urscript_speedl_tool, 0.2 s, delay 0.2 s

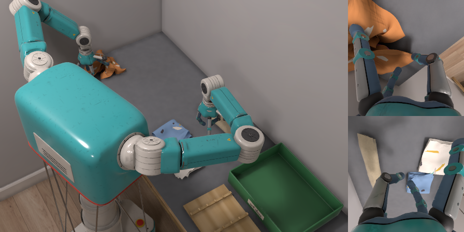R 158 1339 1114, -1 100 0, -100 -1 2, 12, tips 0 -13 123, 96 0 108, 0 13 123, -95 0 109. L -373 1446 1513, 1 100 0, 48 0 -88, 34, tips 0 24 123, 93 0 111, 0 -23 123, -95 0 110. Base. Camera 1484, 1 76 65, 100 -2 0

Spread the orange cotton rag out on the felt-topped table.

speedl(in_tool([0.000, 0.000, 0.000, 0.00, 0.00, 0.00]), a=5) # right
rq_move(229) # right
set_thumb([0.000, 0.000, 0.000]) # right
set_index([0.000, 0.000, 0.000]) # right
set_middle([0.000, 0.000, 0.000]) # right
set_ring([0.000, 0.000, 0.000]) # right
speedl(in_tool([0.016, 0.005, 0.032, 0.00, 0.00, 0.00]), a=5) # left
rq_move(187) # left
set_thumb([0.000, 0.000, 0.000]) # left
set_index([0.000, 0.000, 0.000]) # left
set_middle([0.000, 0.000, 0.000]) # left
set_ring([0.000, 0.000, 0.000]) # left
set_base([0.000, 0.000, 0.00])
